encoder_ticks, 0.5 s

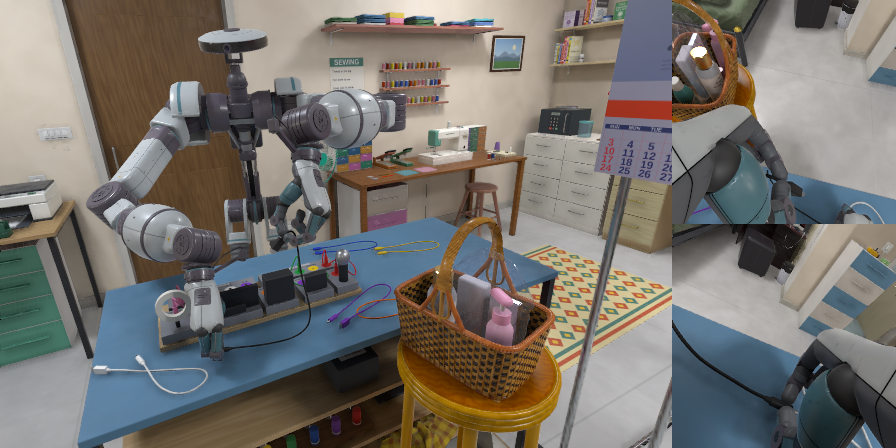R joints 75 25 -67 75 33 -63 50, 878 -75 11, -1 1 -100, 100 2 -1, 0, tips 24 45 133, 27 69 135, 9 55 80. L joints 107 36 -88 82 76 -70 106, 881 98 276, 2 -60 -80, -66 -61 44, 0, tips 24 -47 133, 28 -68 136, 9 -55 85. Torso joints 518. Base. Camera 1617 83 576, -92 16 -35, 19 98 -4
2897,2334,1287,2903,2424,1327,2615,0,24,45,133,27,69,135,9,55,80,3264,2457,1045,2979,2912,1254,3249,0,24,-47,133,28,-68,136,9,-55,85,518,0,0,2048

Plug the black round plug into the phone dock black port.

2952,2382,1350,2997,2526,1225,2640,0,25,50,131,28,63,132,9,55,79,3264,2457,1045,2978,2912,1254,3249,0,24,-51,131,28,-64,134,9,-55,84,518,0,0,2048
